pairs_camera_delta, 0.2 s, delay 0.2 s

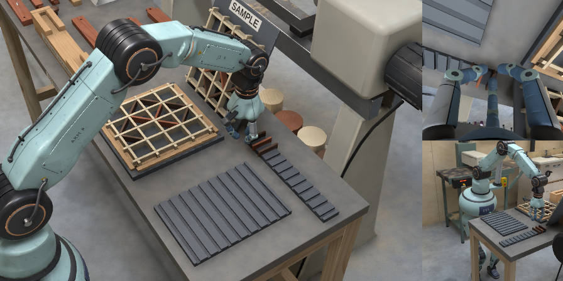R 89 -15 1454, 0 71 70, -41 -64 65, 21, tips 0 -18 147, 16 9 146, -16 9 147. Base. Camera 1092, -1 -70 -71

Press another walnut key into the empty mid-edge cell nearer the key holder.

position x=+60 y=+11 z=+7 rotation rx=+0.3 ry=-4.8 rz=-5.6 grip=-1 thumb thumb_x=+0 thumb_y=+0 thumb_z=+0 index index_x=+1 index_y=+0 index_z=+0 middle middle_x=+0 middle_y=+0 middle_z=+0 | base forward=+0 left=+0 turn_left=+0.0
